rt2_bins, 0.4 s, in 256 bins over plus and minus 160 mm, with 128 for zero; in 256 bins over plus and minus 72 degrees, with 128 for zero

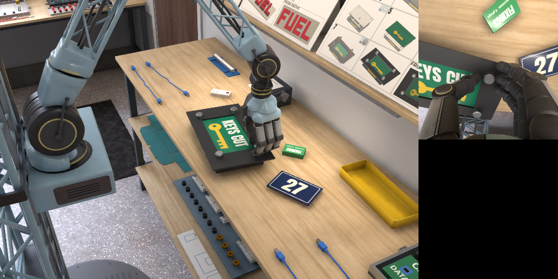R 634 -40 79, 0 1 -100, 13 -99 -1, 31, tips 0 -29 176, 30 26 178, 0 26 178, -30 26 178. Camera 98 -1019 869, 29 77 -57, 93 -37 -2

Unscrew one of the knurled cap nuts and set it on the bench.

0 129 128 128 128 129 53 204 128 129 128 128 128 128 128 127 128 128 128 128
